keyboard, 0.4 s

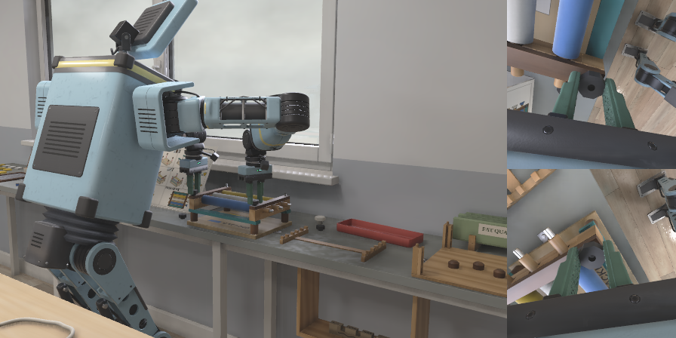R 7 382 1700, 0 100 -1, -82 -1 -57, 29. L -220 382 1867, -1 100 2, -53 1 -85, 29. Base. Camera 1274, 0 16 99, 100 -1 0

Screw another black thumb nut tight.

R> f1 e45 x29 L> f1 k1 e45 x29
